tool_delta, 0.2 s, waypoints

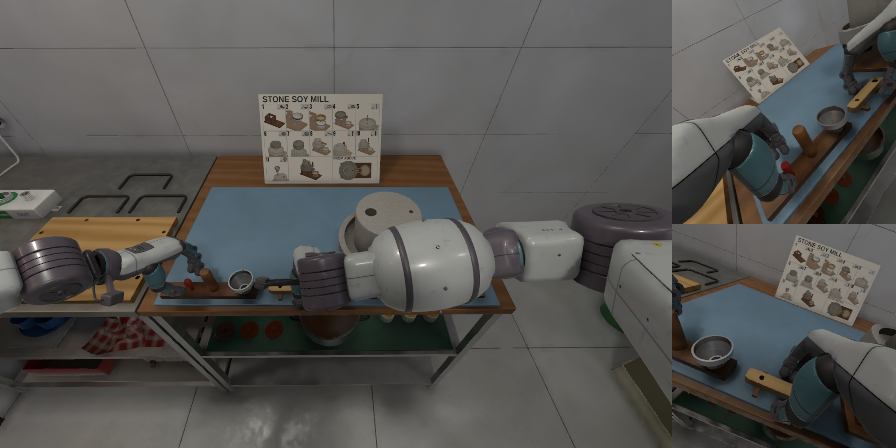R -93 596 364, -25 97 0, 1 0 100, 44, tips 22 26 153, 30 90 155, 6 90 154. L -357 569 368, 12 99 8, -37 12 -92, 36, tips 21 -30 153, 30 -86 155, 6 -86 154. Base. Head 0 46. Camera 634, 0 72 70, 100 0 0

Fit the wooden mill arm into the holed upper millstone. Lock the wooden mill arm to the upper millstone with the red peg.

R500500499500500500498t500502500i500498500m500500500 L500500500500500500499t500499500i500502500m500501500 B500500500
